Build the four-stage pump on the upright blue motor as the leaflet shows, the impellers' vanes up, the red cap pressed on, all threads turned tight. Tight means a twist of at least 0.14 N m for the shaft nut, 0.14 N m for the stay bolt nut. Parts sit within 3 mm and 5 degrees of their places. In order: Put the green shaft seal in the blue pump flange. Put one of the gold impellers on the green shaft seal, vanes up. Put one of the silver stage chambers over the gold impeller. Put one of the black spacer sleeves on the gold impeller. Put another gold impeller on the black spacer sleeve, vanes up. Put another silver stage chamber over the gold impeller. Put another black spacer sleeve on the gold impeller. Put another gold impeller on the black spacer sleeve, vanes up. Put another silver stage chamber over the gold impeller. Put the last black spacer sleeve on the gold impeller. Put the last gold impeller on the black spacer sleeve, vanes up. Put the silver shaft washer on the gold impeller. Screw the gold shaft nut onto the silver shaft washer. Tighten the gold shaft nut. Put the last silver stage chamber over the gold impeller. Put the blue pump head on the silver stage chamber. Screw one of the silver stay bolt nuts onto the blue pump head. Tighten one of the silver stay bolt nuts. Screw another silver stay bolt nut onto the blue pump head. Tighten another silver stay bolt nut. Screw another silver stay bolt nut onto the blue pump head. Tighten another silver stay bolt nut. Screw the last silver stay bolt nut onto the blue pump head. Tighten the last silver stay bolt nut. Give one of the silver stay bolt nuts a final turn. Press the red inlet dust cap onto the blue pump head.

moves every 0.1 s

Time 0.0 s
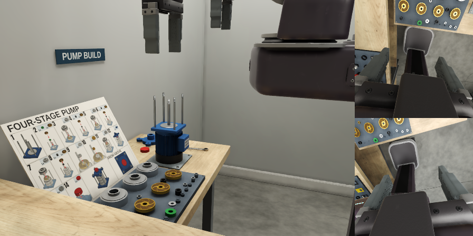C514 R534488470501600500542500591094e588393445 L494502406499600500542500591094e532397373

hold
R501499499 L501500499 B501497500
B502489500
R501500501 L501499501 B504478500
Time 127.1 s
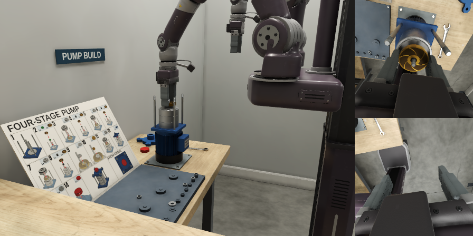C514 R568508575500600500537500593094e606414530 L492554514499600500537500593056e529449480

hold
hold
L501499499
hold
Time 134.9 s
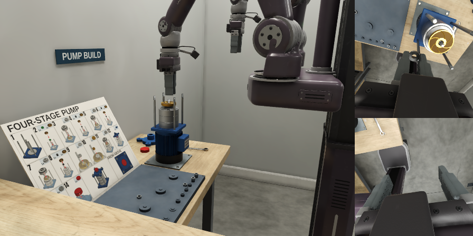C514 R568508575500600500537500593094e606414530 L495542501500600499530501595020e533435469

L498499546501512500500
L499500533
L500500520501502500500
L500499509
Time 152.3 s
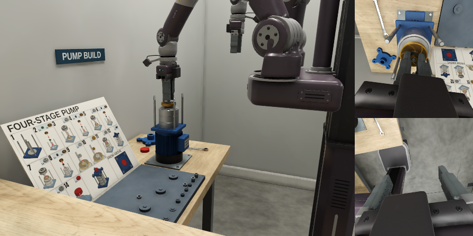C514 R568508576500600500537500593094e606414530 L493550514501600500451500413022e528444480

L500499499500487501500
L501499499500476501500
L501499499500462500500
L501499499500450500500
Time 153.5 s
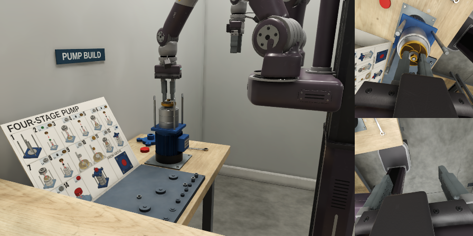C514 R568508575500600500537500593094e606414530 L493550514500600500600500493020e528444480

L501500499500444500500
L500499499500444501500
L500499499499444500500
L501499499500444500500
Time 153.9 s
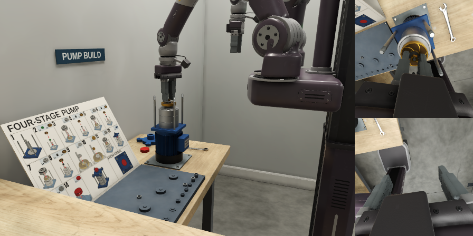C514 R568508575500600500537500593094e606414530 L492550514500600500579500561020e528444480

L501499499500444500500
L501499499500444500500
L501499499499444500500
L501499499499444500500
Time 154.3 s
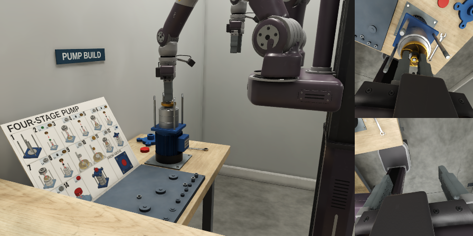C514 R568508575500600500537500593094e606414530 L492550514500600500507500600020e528444480

L501499499500444501500
L501499499500444501500
L501499499500444500500
L500499499500444500500
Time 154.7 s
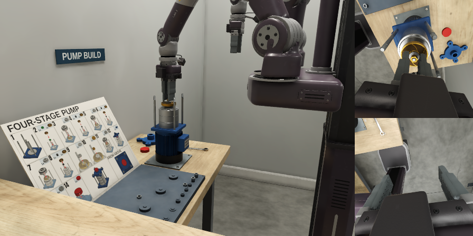C514 R568508575500600500537500593094e606414530 L493550514500600500431500572020e528444480

L500500499500444500500
L501500499500448500500
L501499499500467500500
hold
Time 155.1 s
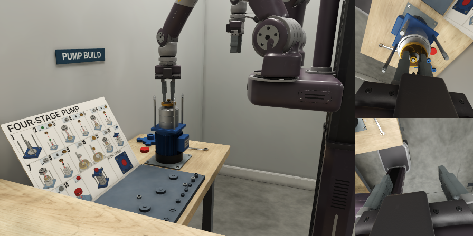C514 R568508575500600500537500593094e606414530 L493550514500600500400500504020e528444480

hold
hold
L501499499500501500480
L501499499500504500500
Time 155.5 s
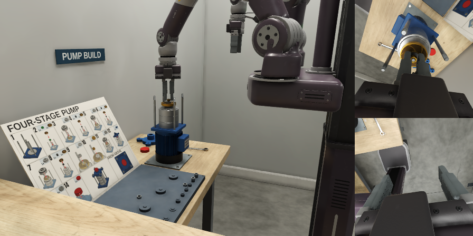C514 R568508575500600500537500593094e606414530 L493550514501600500400501500012e528444480

L501499499500513500500
L500499499500524500500
L501499499500538500500
L501499499501549500500
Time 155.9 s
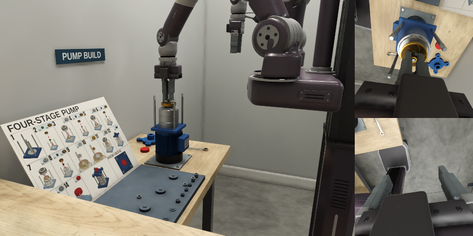C514 R568508575500600500537500593094e606414530 L492550514500600500410500543012e528444480

L501499499501555500500
L501499499501556500500
L501499499500556500500
L501499499500556500500
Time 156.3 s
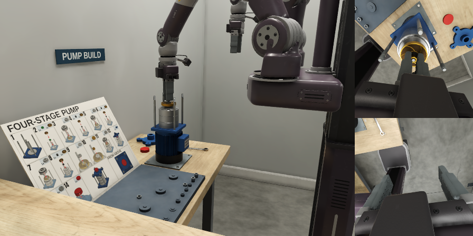C514 R568508575500600500537500593094e606414530 L492550514500600500471500596012e528444480

L502499498501556500500
L502499498501556500500
L502499498500556499500
L502499498500556499500
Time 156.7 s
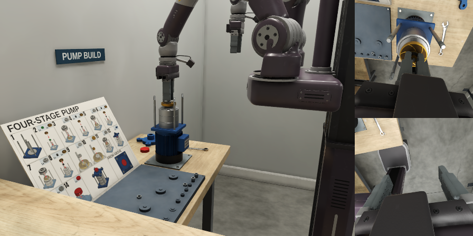C514 R568508576500600500537500593094e606414530 L492550514500600500552500586012e528444480

L502499497500555500500
L501499497500556500500
L501499497500556499500
L501499497500556500500
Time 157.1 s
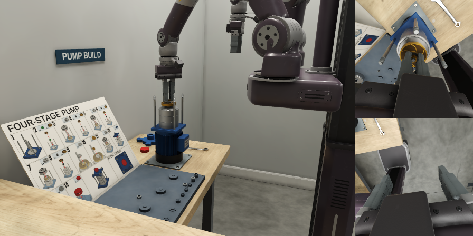C514 R568508576500600500537500593094e606414530 L493550514500600501598500519012e528444480

L501499497500556500500
L501499497500556500500
L500499497500556500500
L500499497500556500500
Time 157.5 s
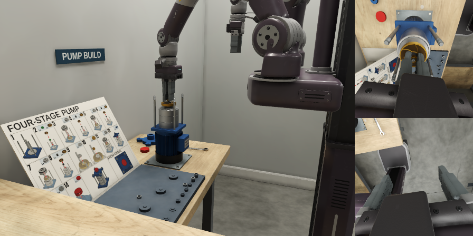C514 R568508576500600500537500593094e606414530 L493550514500600501586500449012e528444480

L500499497500556500500
L500500497500556500500
L500500497500556500500
L499500497500556500500
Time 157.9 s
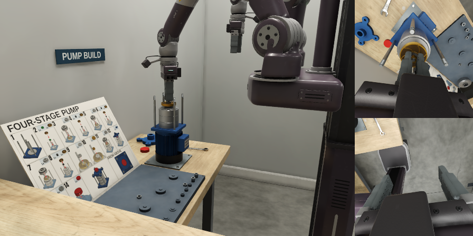C514 R568508576500600500537500593094e606414530 L493550514500600500519500402012e528444480

L499500498500556500500
L499500498500552500500
L499499498500533500500
hold
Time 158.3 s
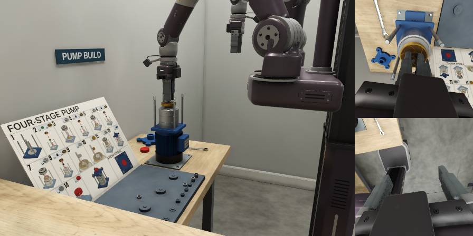C514 R568508575500600500537500593094e606414530 L493550514500600500451500413012e528444481

hold
hold
L500499499500500500500
hold
hold
hold
L501499499500500500500
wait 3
L500499499500498500510
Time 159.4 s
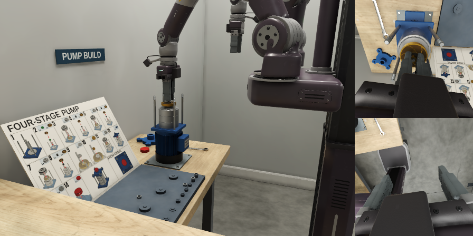C514 R568508575500600500537500593094e606414530 L493550514500600500450500413012e528444481

L500499499500495500508
L500500499500487500500
L500500499500477500500
L500499498500462500500
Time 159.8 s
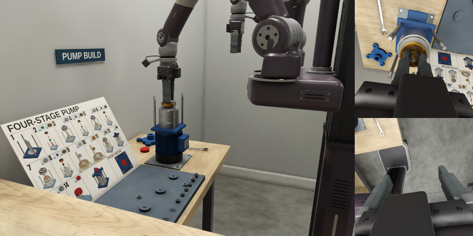C514 R568508575500600500537500593094e606414530 L493551514500600500468500405020e528444481

L501499499500450500500
L501499499500445500500
L501499499499444500500
L500499499499444500500
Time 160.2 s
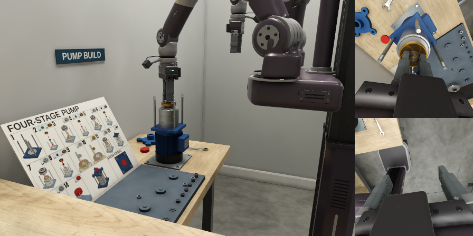C514 R568508575500600500537500593094e606414530 L493550514501600500544500410020e528444480

L501499499499444501500
L501499499499444501500
L501499499500444500500
L501499499500444500500
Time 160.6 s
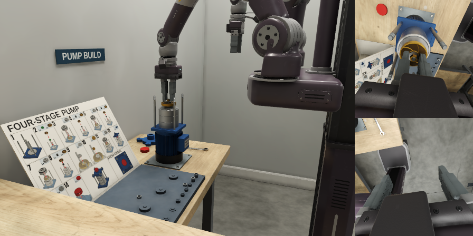C514 R568508575500600500537500593094e606414530 L493550514500600500596500473020e528444480

L501499499500444500500
L501499499500444500500
L500499499500444500500
L500499499499444500500
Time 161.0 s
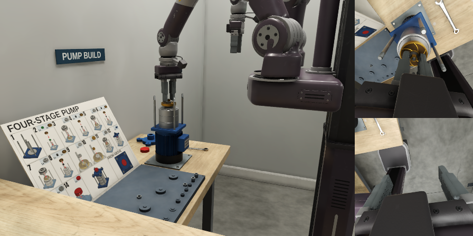C514 R568508575500600500537500593094e606414530 L492550514500600500585500553020e528444480

L501500499499444500500
L501500499500444500500
L501499499500444500500
L501499499500444500500
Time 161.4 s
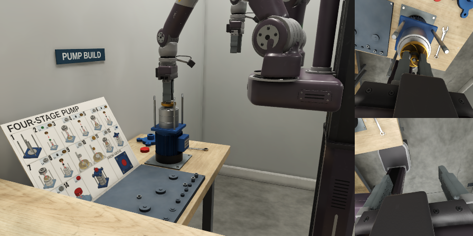C514 R568508575500600500537500593094e606414530 L492551514500600500527500596020e528444481

L501499499500444500500
L501499499500444500500
L500499499499444500500
L500499499499444500500
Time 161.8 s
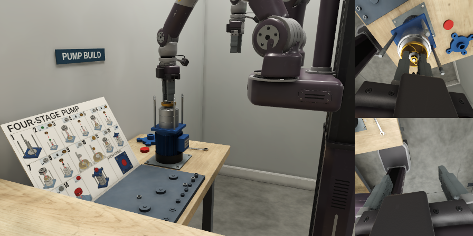C514 R568508575500600500537500593094e606414530 L492550514500600500439501579020e528444481

L501499499500444501500
L501499499500444501500
L501499499500448500500
L501499499500467500500
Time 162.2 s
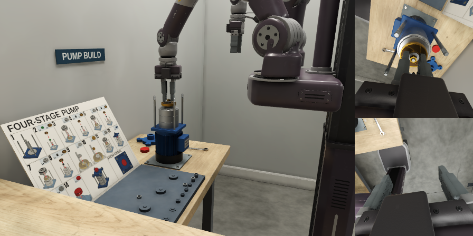C514 R568508575500600500537500593094e606414530 L493550514500600500400500509020e528444480

hold
hold
hold
L501499499500501500480
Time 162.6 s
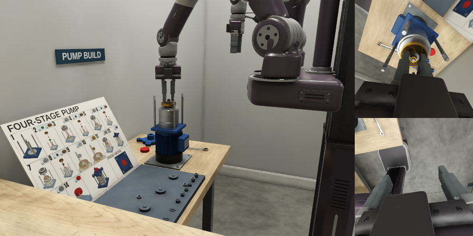C514 R568508575500600500537500593094e606414530 L493550514500600500400500499020e528444480

L501499499500504500500
L500499499500513500500
L500499499500524500500
L501499499500538500500
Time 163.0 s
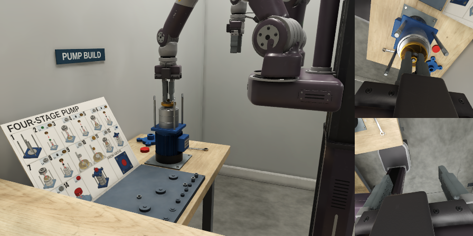C514 R568508575500600500537500593094e606414530 L493550514500600500403500525012e528444481

L501499499501549500500
L501499499501555500500
L501499499500556500500
L501499499500556500500
